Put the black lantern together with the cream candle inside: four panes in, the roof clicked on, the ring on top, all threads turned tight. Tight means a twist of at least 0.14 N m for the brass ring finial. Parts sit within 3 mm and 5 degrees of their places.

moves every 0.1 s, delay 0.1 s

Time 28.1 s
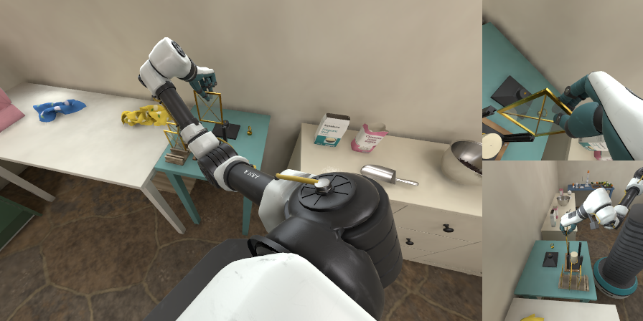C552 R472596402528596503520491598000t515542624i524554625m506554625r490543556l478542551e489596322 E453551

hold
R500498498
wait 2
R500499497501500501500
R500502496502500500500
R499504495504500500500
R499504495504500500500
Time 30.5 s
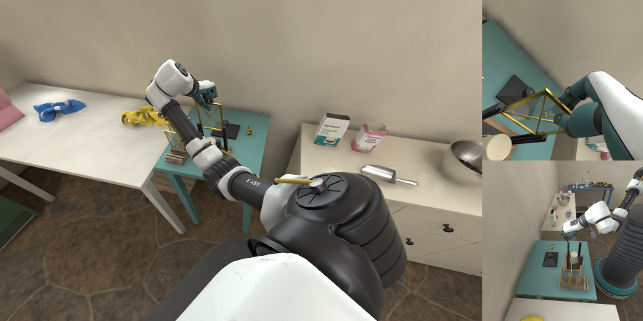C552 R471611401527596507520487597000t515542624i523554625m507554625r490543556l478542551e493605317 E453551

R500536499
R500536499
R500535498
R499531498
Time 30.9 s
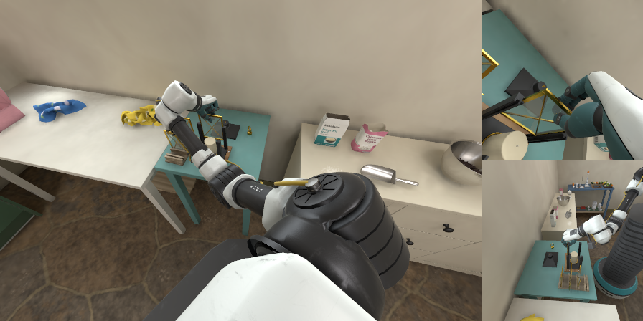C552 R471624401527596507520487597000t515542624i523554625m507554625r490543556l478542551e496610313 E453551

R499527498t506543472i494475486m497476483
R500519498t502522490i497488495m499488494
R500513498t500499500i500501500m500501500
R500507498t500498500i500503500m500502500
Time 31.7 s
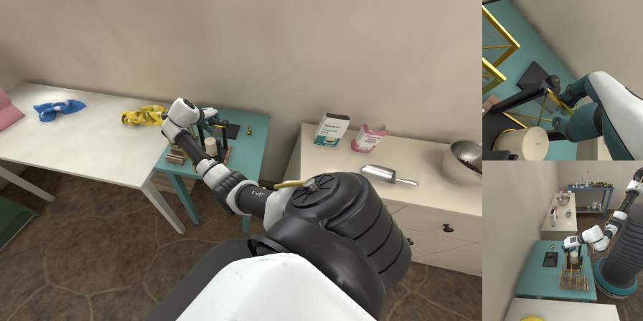C552 R471634401527596507520487597015t515533624i523562625m507563625r490542558l478541552e498612311 E453551

R500494499t500499500i500499500m499499500r500498506l501498504
R500484499r500498505l501499504
R499472499t500497500i500503500m500503500r500499504l501500504
R496463498500500501500m500503500
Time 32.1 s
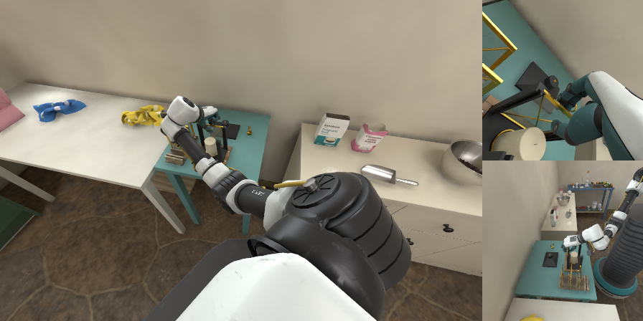C552 R471628401527596507520487597018t515530624i523563625m506564625r490540565l479539558e497611312 E453551

R490461497500500502500r500500502l500500502
R476466494500501503500
R462474492500501503500
R451484490499501503500
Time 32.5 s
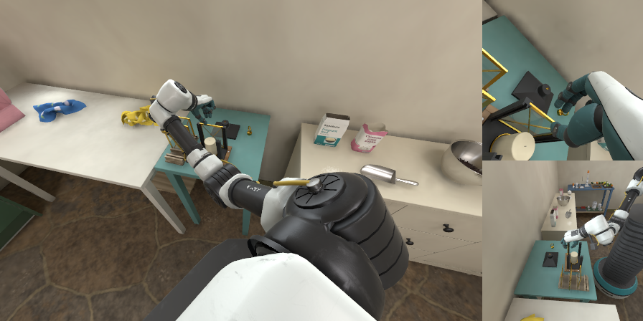C552 R460617400524597507521488597021t515529624i523565626m506565625r490540566l479539560e489605313 E453551

R446491490499501503500
R444498489500501504500
R446503489500501504500
R452510490500501504500
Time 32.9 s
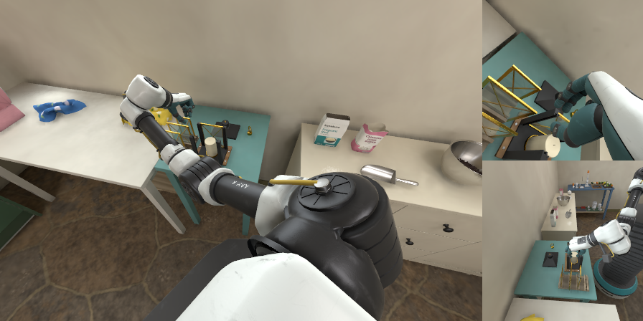C552 R442617396520598505523490597021t515529624i523565626m506565625r490540566l479539560e476595311 E453551

R463515493500501504500
R477521495
R489520496500500503500
R497512498
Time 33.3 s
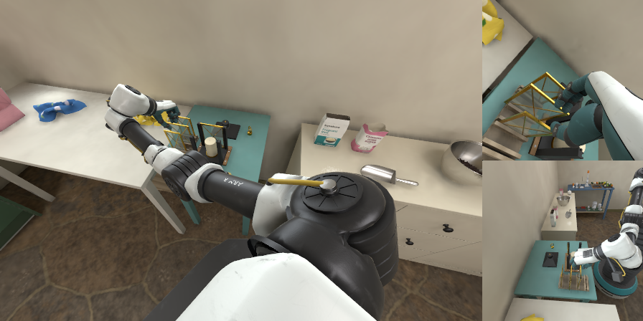C552 R431625395516599505524491597021t515529624i523565626m506565625r490540566l479539560e472590310 E453551

hold
hold
hold
R499505495
R498512493t500504500i500495500m500495500
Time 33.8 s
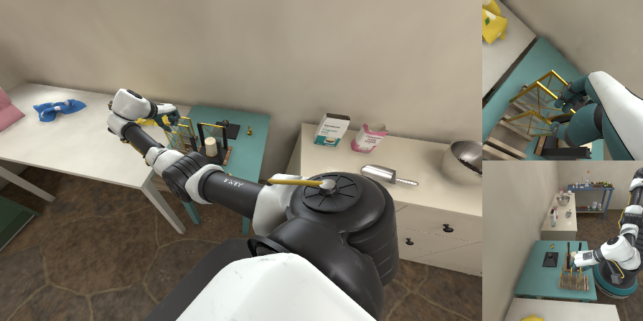C552 R431626394515599505524491597021t515529624i523565626m506565625r490540566l479539560e472591310 E453551

R499518494
R500517499t500504500i500494500m500495500
R501516502t500503501i500494500m500495500
R501512502t500503501i500494500m500495500
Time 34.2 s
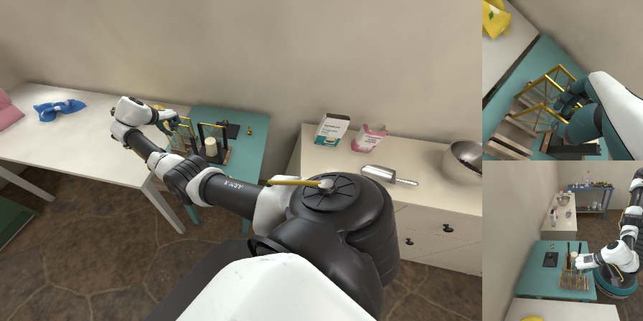C552 R430632394515599505524491597012t515533624i523559626m506560625r490540566l479539560e472592309 E453551

R501506501t500504500i500494500m500495500
R500501499t500506500i500494500m500494500
Rt500506500m500495500
Rt500502499i500497499m500499499
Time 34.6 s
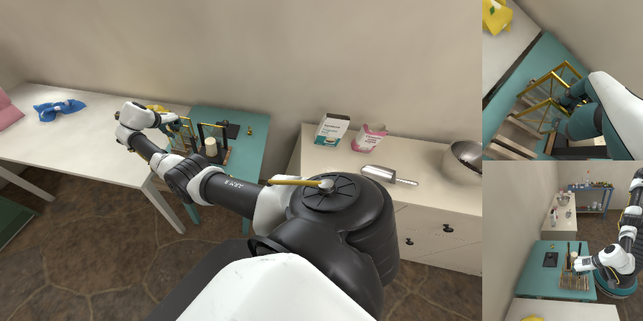C552 R430635394515599505524491597001t515537625i524553626m506553626r490540566l479539560e472592309 E453551

Rt503522490i497488494m499491494r500500498l500500498
Rt506541476i494479489m498482488r500500497
Rt509552462i493475484m498477484l501500497
Rr500500497
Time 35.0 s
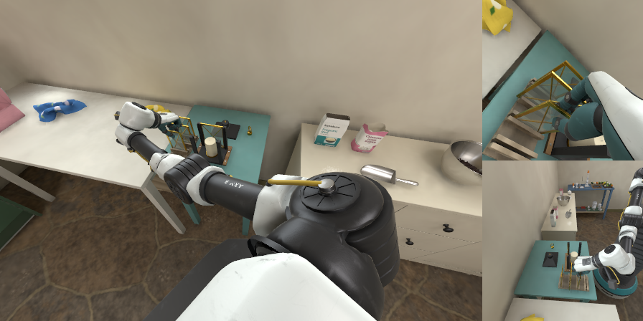C552 R430635394515599505524491597000t515539624i524550626m506551624r490540564l479539558e473592309 E453551

Rt509551463i492473483m497477484r500500497l501501497
Rt509550464r500500497
R500496498r500500497l500500498
R500486498r500500497l500500498
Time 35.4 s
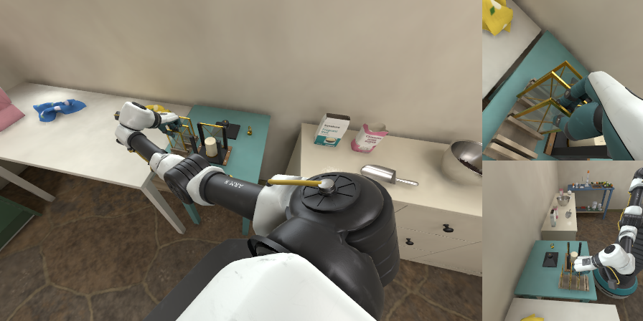C552 R430635394515599505524491597000t515539624i524551625m506551624r490540561l479540555e473592309 E453551

R500474498500499500500
R500465499500496500500r500501497l500501498
R501464498500492500500
R501463498501487500500
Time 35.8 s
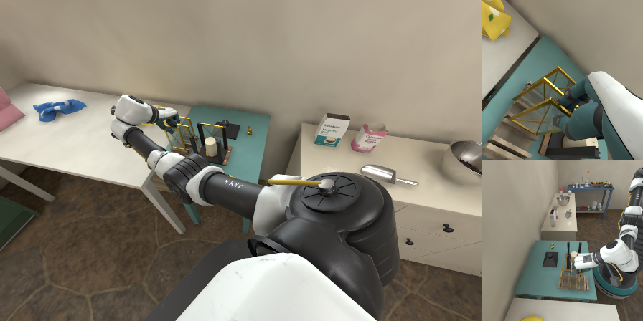C552 R430625394515599506520491598000t515539624i524551625m506551624r490541557l479541552e472592309 E453551

R501463498501483499500r499501499l500501499
R501463498501480499500
R501462498501479500500
R501463498501479500500r500502499
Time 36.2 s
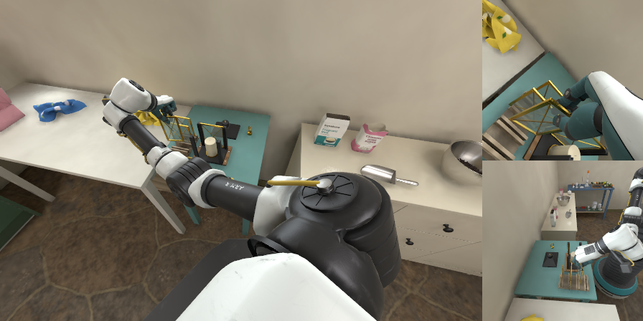C552 R430613394514599510498490600000t515539624i524551625m506551624r490542556l478541551e474595308 E453551

R501463498500480500500
R501463498500480500500
R502462498501479500500
R504464498501479500500
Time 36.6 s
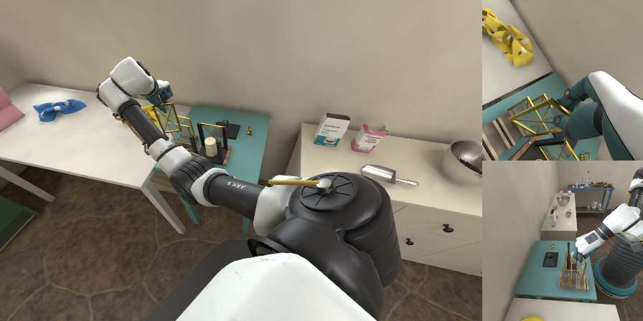C552 R431598394510598514468489594000t515539624i524551625m506551624r490543556l478542551e475594311 E453551

R506466498501479500500
R509471498500480501500
R512476498500479501500
R516482498500479501500
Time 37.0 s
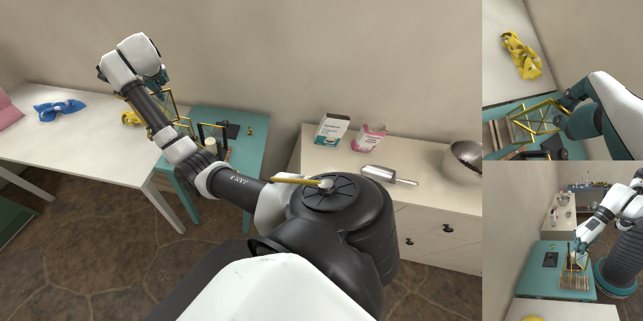C552 R433588394506598517446489584000t515539624i524551625m506551624r490543556l478542551e479592317 E453551

R519488498501479500500
R523497498501480500500
R525504498500480501500
R527509499500480501500
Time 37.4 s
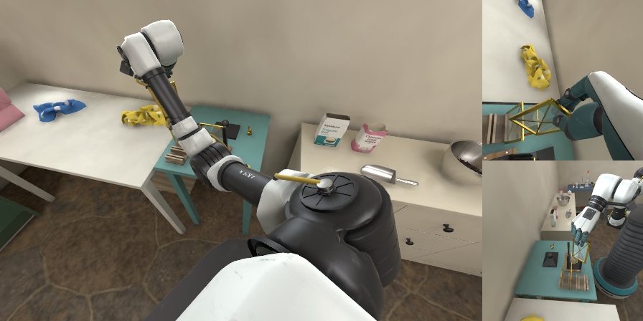C552 R441585394499598519423488563000t515539624i524551625m506551624r490543556l478542551e490596323 E453551

R528511499500479501500
R526513498500479501500
R522512498500480501500
R518512498500481501500
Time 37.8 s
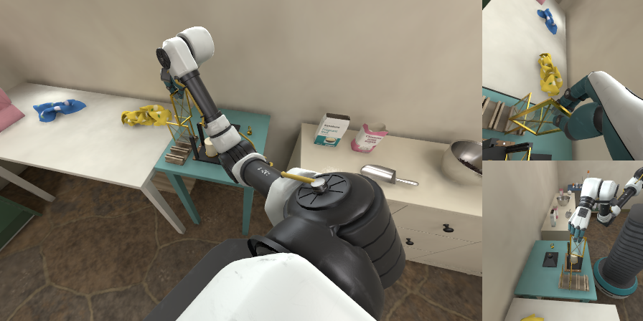C552 R451591394493598518409486540000t515539624i524551625m506551624r490543556l478542551e509600330 E453551

R515511498499483500500
R510510498499487501500
R506509498500491501500
R502506499
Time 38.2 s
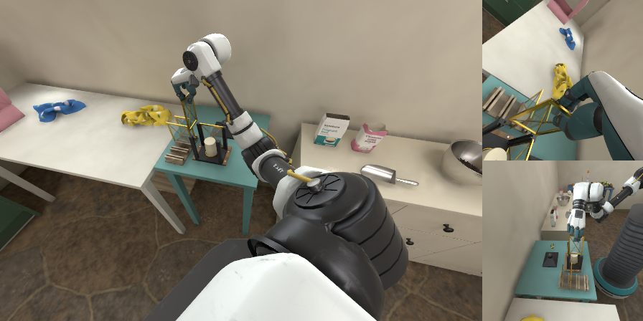C552 R455595394489598516404486522000t515539624i524551625m506551624r490543556l478542551e520600332 E453551

hold
Rt510550464i491471483m497477485
hold
R500498498
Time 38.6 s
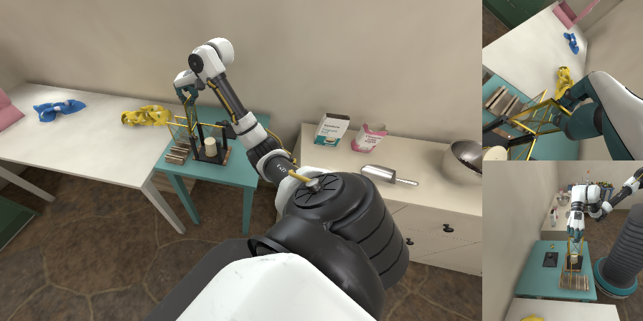C552 R455596394489598516403486521000t515539624i524551626m507552625r490543556l478542551e521600332 E453551

R499499498500500499500
R497500498500500498500
R495501498501500497500
R495501498501500497500
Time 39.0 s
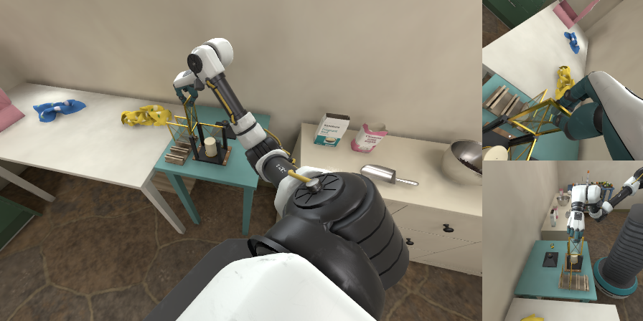C552 R455597394491598516403487521000t515539624i524551626m507552625r490543556l478542551e519600332 E453551

R497502498
R499502498
R501504498
R501504498
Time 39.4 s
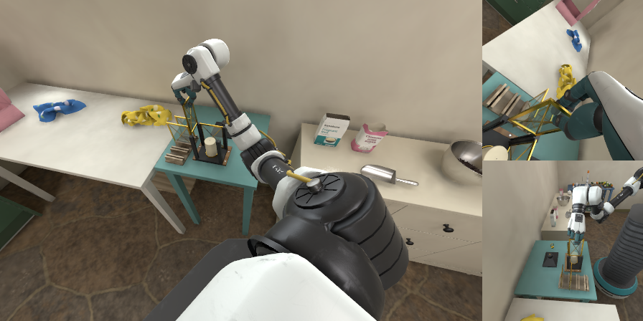C552 R454598394493598517403489521000t515539624i524551626m507552625r490543556l478542551e517601331 E453551

R500504498
R500502498
R500501498
R500499498
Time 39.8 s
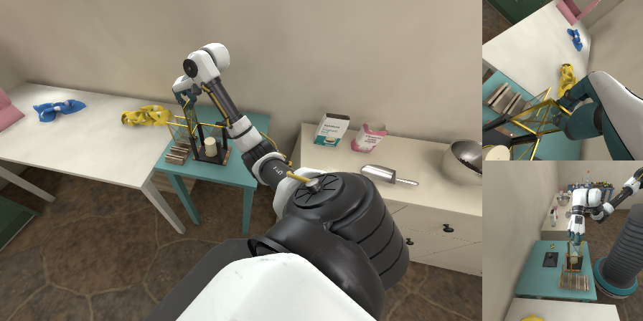C552 R454601394493598517403489521000t515539624i524551626m507552625r490543556l478542551e518602330 E453551

hold
hold
R500506498
R500516499
R500527499
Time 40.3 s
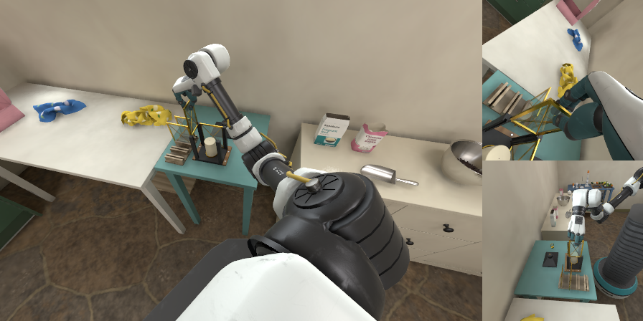C552 R454604394493598517403489521000t515539624i524551626m507552625r490543556l478542551e519603329 E453551

R500532499
R500536498
R500536498
R500535498500501500500
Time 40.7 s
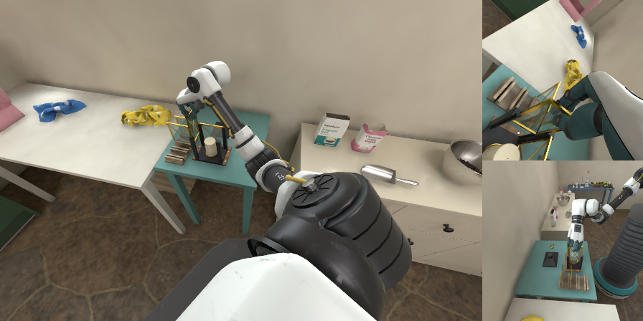C552 R454616394493598517403489521000t515539624i524551626m507552625r490543556l478542551e522608325 E453551

R500534498
R500530498
R500525498t506540477i493477488m498482490
R500517498t502515495i497492497m499493497
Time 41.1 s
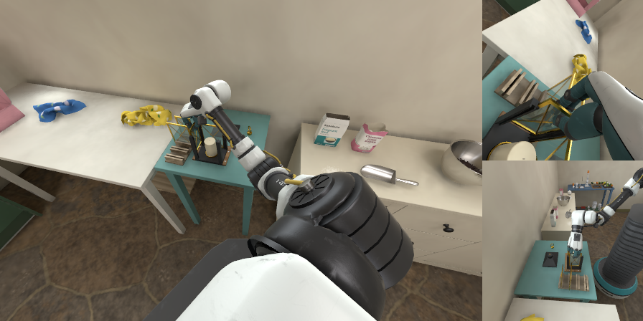C552 R454630394493598517403489522000t515539624i524551626m506552625r490543556l478542551e523612321 E453551

R501511498t500499500i500501500m500501500
R501505499t500497500i500503500m500503500
Rt500496499i501505500m500505499
Rt500493500i501512500m500508499r500498504l500499501
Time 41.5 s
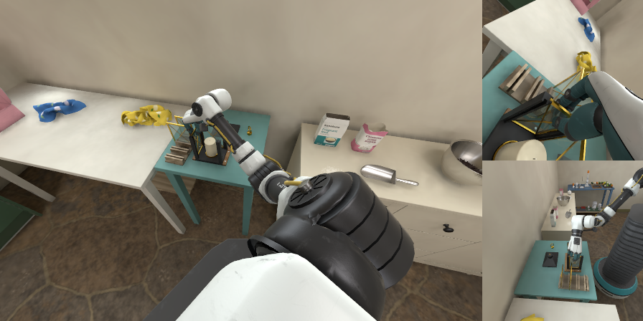C552 R454634394493598517403489522004t515536624i524555626m506555625r490543556l478542551e523613320 E453551

Rt500495500i500509499m500507500r500499503l501498505
Rt500498501i499504500m500504501r500498507l500499504
R499491498i499499500r500499504l500499503
R500480498r500500504l500500502
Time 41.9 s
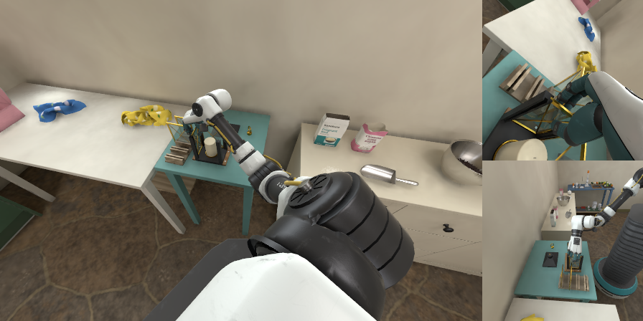C552 R454633394493598517403489522015t515532625i524562626m506562625r490541562l478540555e523613320 E453551

R500472499500501500500t500497500i500503500m500504500r500500502
R500474499499503500500r500500502l501500502
R498481499498508501500m500503500r500500502
R497487500498513501500r500500502l500500502
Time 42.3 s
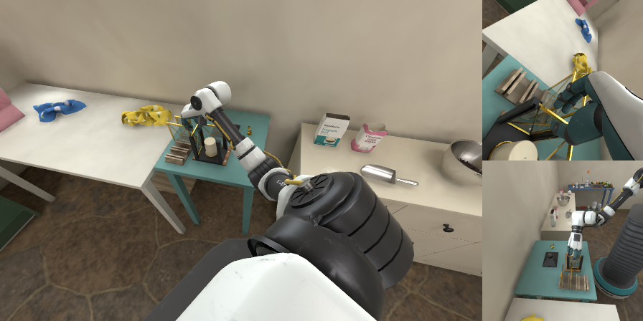C552 R454625394493598516404489524021t515529625i524565626m506565625r490541564l479540557e522611322 E453551

R495491501497517501500r500499501l500500502
R494493502497520501500r500499501
R492494503496521501500
R491495504497521502500
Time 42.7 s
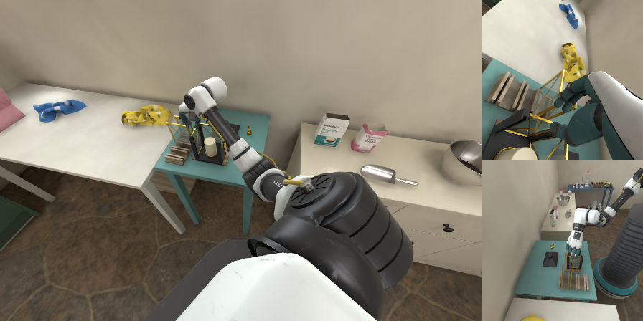C552 R452622395495599513412489547022t515529624i524565626m506565625r490540566l478539559e516612320 E453551

R490495505497521502500
R489496505497521502500
R488496506497521502500
R487497507498521502500
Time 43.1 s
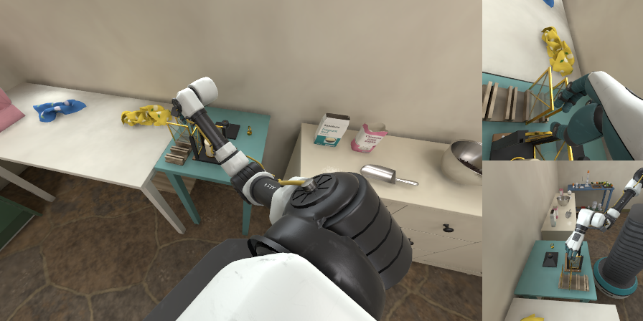C552 R448621397496599510429490569022t515529624i524565626m506565625r490540566l478539559e506611318 E453551

R486498507498521503500
R486498507498521503500
R487498506498521503500
R488498506499521503500
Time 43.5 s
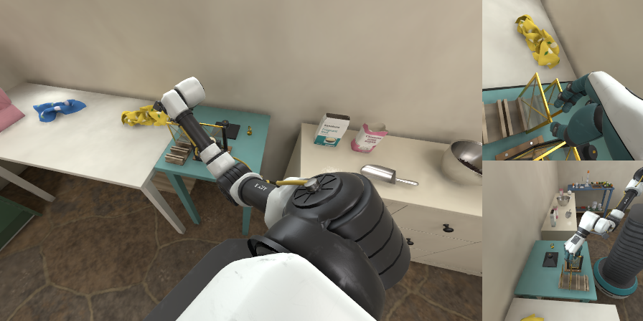C552 R443621401494600508452491587022t515529624i524565626m506565625r490540566l478539559e497608316 E453551

R489499505499521503500
R490499505499520504500
R490500504499520504500
R491500504499521504500
